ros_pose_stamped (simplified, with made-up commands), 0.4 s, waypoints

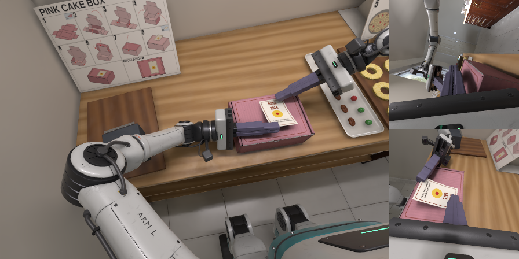R 498 -34 106, 1 78 -63, 100 -1 0, 0. L 399 23 111, -16 -99 5, -38 1 -93, 0. Base. Camera 209 248 627, 41 0 -91, -17 -98 -8
right_pose: {position: {x: 0.4979, y: -0.0335, z: 0.1056}, orientation: {x: -0.642, y: -0.634, z: -0.306, w: 0.303}}
right_gripper: {position: 0.0000}
left_pose: {position: {x: 0.3990, y: 0.0229, z: 0.1114}, orientation: {x: 0.077, y: -0.684, z: 0.698, w: 0.195}}
left_gripper: {position: 0.0000}
base: {forward: 0.0000, left: 0.0000, turn_left: 0.000}

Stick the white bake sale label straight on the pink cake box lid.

right_pose: {position: {x: 0.4980, y: -0.0340, z: 0.0882}, orientation: {x: -0.636, y: -0.629, z: -0.319, w: 0.314}}
left_pose: {position: {x: 0.3992, y: 0.0234, z: 0.1125}, orientation: {x: 0.077, y: -0.685, z: 0.698, w: 0.195}}
